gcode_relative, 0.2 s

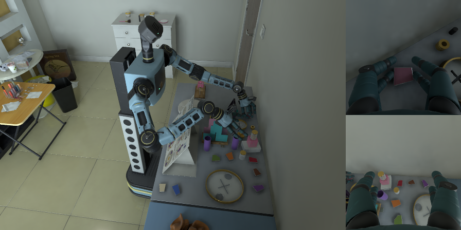R 608 -248 1085, 81 15 -57, 18 -98 0, 112, tips 19 -66 131, 19 66 131, -19 66 131, -19 -66 131. L 703 196 806, 53 -25 -81, -43 -90 0, 29, tips 19 24 131, 19 -21 130, -19 -28 131, -19 28 131. Base. Camera 517 -1145 1926, -21 72 -66, 97 25 -3

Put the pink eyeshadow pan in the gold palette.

T2 G91 G1 X0.0 Y0.0 Z0.0 A0.0 B0.0 C0.0 S37.1
